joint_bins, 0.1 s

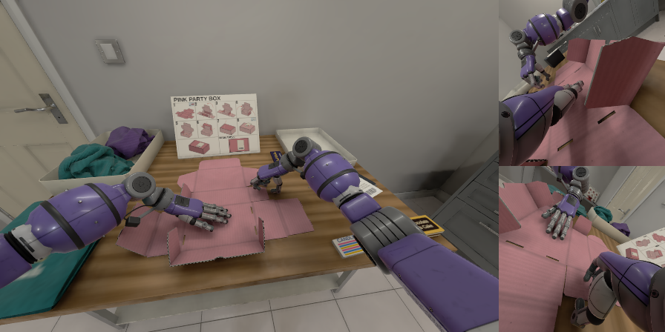R joints 84 21 -30 57 72 -80 -61, 633 -131 13, 2 7 -100, 30 95 7, 21, tips 16 22 107, 17 72 108, 6 44 74, -10 40 66. L joints 90 42 -71 81 103 -61 -64, 532 116 -20, 2 -6 -100, -2 100 -6, 31, tips 56 -104 74, 27 -144 97, 5 -156 99, -18 -145 97. Torso joints 367. Base. Camera 189 -11 463, 80 -11 -59, -13 -99 0

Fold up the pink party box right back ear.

128 128 128 128 128 128 128 57 128 128 128 128 128 128 128 128 128 128 128 128 128 128 128 128 128 128 128 42 128 128 128 128 128 128 128 128 128 128 129 128 128 128 128 128
